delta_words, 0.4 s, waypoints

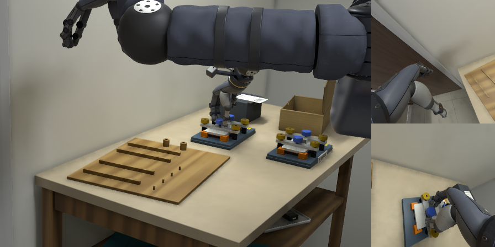R 134 512 1754, -1 100 1, -39 -2 92, 38, tips 15 20 124, 24 73 125, 6 73 126, -10 41 61, -22 39 56. L -164 221 1255, 0 100 0, 95 0 -30, 96, tips 15 12 123, 21 -106 124, 4 -106 125, -13 -107 122, -28 -104 102. Base. Camera 578, 2 29 96, 100 -6 0

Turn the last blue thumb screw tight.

R right 8 up 4 away 10 tipaway 6 tipleft 2 open 1t500500500i500500500m500500500r500499505l501500503 L right 0 B500500500
